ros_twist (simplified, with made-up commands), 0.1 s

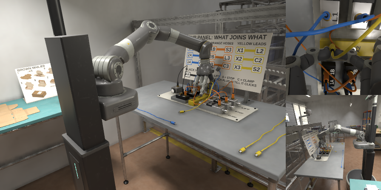R 752 -46 76, -3 -12 -99, -100 4 3, 5, tips 0 -17 159, 30 103 174, 0 11 161, -30 95 176. Base. Camera -375 -801 521, 58 75 -32, 77 -63 -8

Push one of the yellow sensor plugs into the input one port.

twist: {linear: {x: 0.063, y: 0.143, z: 0.018}, angular: {x: 0.00, y: 0.00, z: 0.00}}
gripper: {position: 0.000}
thumb: {thumb_x: 0.000, thumb_y: 0.000, thumb_z: 0.000}
index: {index_x: 0.000, index_y: 0.000, index_z: 0.000}
middle: {middle_x: 0.000, middle_y: 0.000, middle_z: 0.000}
ring: {ring_x: 0.000, ring_y: 0.000, ring_z: 0.000}
cmd_vel: {linear: {x: 0.000, y: 0.000}, angular: {z: 0.00}}
